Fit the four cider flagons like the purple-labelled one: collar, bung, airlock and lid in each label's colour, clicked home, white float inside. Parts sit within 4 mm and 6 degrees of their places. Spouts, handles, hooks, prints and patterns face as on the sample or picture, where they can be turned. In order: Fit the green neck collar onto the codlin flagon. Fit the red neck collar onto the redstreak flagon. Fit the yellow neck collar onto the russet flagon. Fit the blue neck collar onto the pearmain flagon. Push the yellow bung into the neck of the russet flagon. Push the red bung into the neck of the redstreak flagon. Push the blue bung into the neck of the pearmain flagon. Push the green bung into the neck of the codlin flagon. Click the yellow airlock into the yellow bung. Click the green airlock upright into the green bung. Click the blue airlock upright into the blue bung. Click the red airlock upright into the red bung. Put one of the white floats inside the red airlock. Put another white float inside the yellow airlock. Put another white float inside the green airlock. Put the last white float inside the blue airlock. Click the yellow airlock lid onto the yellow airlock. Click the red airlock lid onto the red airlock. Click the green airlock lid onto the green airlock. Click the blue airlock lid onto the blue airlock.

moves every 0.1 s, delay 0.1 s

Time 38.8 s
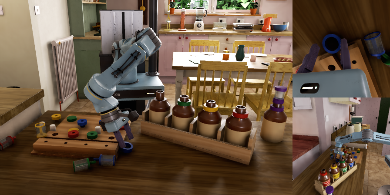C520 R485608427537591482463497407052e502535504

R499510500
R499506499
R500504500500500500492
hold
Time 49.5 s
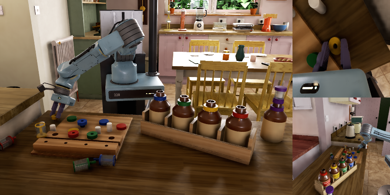C520 R402610490471582451414500551026e485526502

R514476496500497500504
R526472493500495501500
R537472490500494500500e537478520
R544472488500493500504
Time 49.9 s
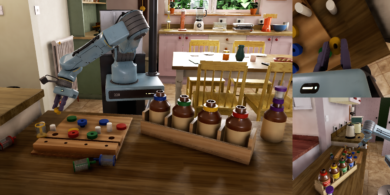C520 R406602489472582450412500548024e492517507

R545473487500492500500
R546475487500492500500
R547476486500492500500e537481532
R548477486500492500500e535484533
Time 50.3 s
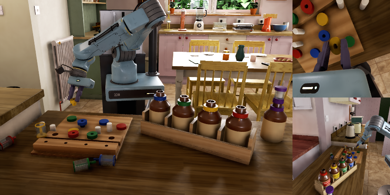C520 R428589483479582447407500537024e509507519

R548478486500492500500e532485534
R548479487500492500500e528486533
R549480486500491500500e525488532
R549482486500491500500e523491531
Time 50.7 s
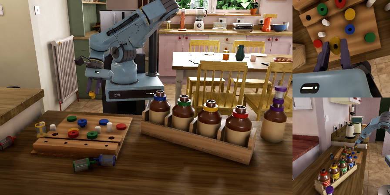C520 R450579477486582444403500525024e523501534

R549484486500492500500e520493529
R551484486500491500500e519494527
R550486486500491500500e516497524
R551488485500491500500e515499522
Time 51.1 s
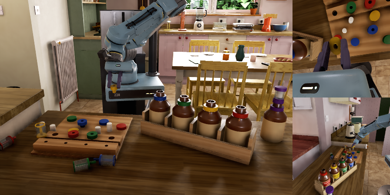C520 R472571470493582443401500512024e533497547

R552489486500491500500e514501519
R552491486500491500500e513503516
R551493486500491500500e512504513
R552494485500491500500e511506510
